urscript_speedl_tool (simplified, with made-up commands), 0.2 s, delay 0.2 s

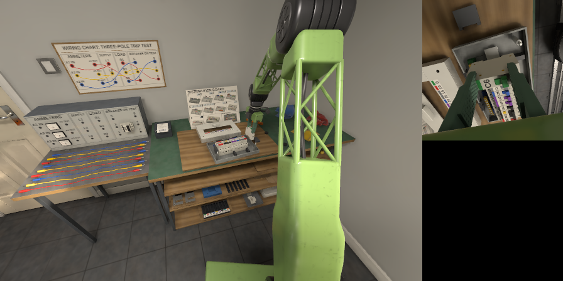R 251 549 800, 0 100 0, 31 0 -95, 44. Base. Head 3 38. Camera 694, 0 62 78, 100 0 0

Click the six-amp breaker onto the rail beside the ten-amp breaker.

speedl(in_tool([0.009, -0.001, 0.060, 0.00, 0.01, -0.02]), a=5)
rq_move(183)
set_base([0.000, 0.000, 0.00])
set_head([0.00, 0.00])
